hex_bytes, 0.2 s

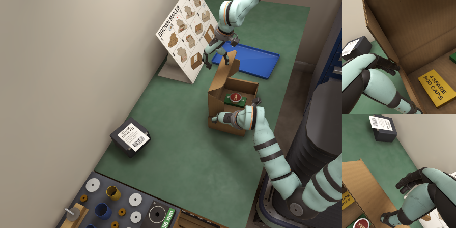R 76 735 741, 28 95 -11, -94 29 16, 52, tips 13 8 104, 18 73 105, 4 72 106. L 98 911 601, 13 94 32, 94 -1 -33, 79, tips 13 7 104, 18 -85 105, 3 -85 105. Base. Camera 996, -11 81 58, 99 13 0

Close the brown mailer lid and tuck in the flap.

8077D48E68008008006587FD81B8008007F78008007EE7FA7F2801822800800800052800800800800800800800800800800800800
